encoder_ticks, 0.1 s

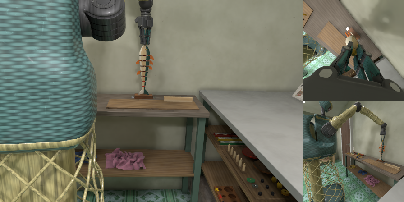R joints 134 -3 -22 81 21 -58 -55, 856 -386 368, 0 0 -100, 49 -87 0, 14. Torso joints 722. Base. Camera -826 -316 463, 96 -7 -28, -6 -100 3
3573,2019,1793,2968,2287,1393,1422,14,722,0,0,2048

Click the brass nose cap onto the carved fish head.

3567,2020,1795,2968,2287,1399,1423,0,722,0,0,2048
